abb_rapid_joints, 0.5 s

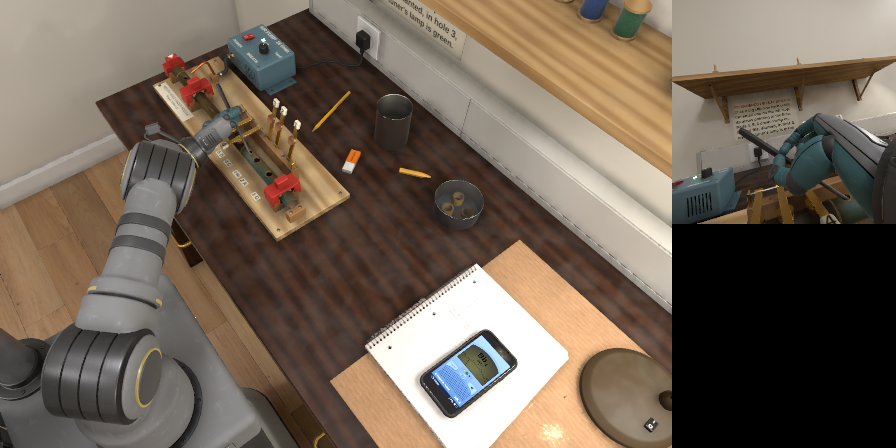R joints -47 79 26 73 35 -88 18, 462 475 108, 74 62 -27, 66 -56 51, 0, tips 16 30 90, 15 46 92, 5 38 52. Torso joints 550. Base. Camera 157 -303 884, 33 45 -83, 80 -60 0
MoveAbsJ [-46.5,78.9,25.6,73.1,35.0,-87.7,18.0], vmax, fine, tool0;
g_MoveTo 0.0;
Set_thumb [15.9,30.2,90.3];
Set_index [15.5,45.5,92.0];
Set_middle [5.4,37.8,52.4];
Set_torso [549.9];
Set_base [0.0,0.0,0.0];

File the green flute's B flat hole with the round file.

MoveAbsJ [-46.2,79.1,25.3,73.7,34.7,-88.0,18.8], vmax, fine, tool0;
g_MoveTo 0.1;
Set_thumb [16.9,37.3,87.3];
Set_index [17.5,38.6,88.0];
Set_middle [5.4,37.9,52.3];
